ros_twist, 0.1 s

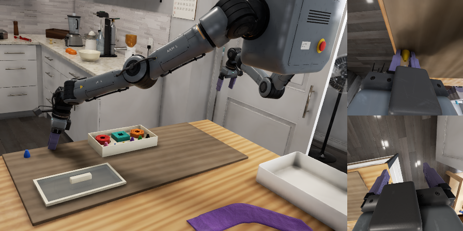R 567 -378 184, 20 -5 -98, 0 -100 5, 94. L 543 623 28, 8 24 -97, -96 28 -1, 25. Base. Camera -602 975 608, 72 -61 -34, -61 -78 11

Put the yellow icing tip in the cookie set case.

right_twist: {linear: {x: 0.000, y: 0.000, z: 0.000}, angular: {x: 0.00, y: 0.00, z: 0.00}}
right_gripper: {position: 0.094}
left_twist: {linear: {x: 0.000, y: 0.000, z: 0.000}, angular: {x: 0.00, y: 0.00, z: 0.00}}
left_gripper: {position: 0.017}
cmd_vel: {linear: {x: 0.000, y: 0.000}, angular: {z: 0.00}}
